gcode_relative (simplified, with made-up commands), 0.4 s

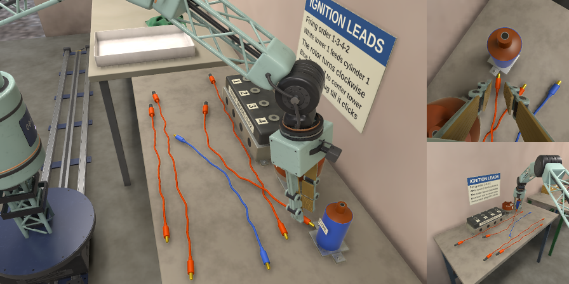R 898 -670 48, 14 -12 -98, -89 -44 -8, 34. Camera 539 -1132 712, 20 74 -64, 97 -26 0

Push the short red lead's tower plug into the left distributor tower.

G91 G1 X0.8 Y-0.6 Z-16.5 A-0.1 B-0.2 C0.0 S0.0
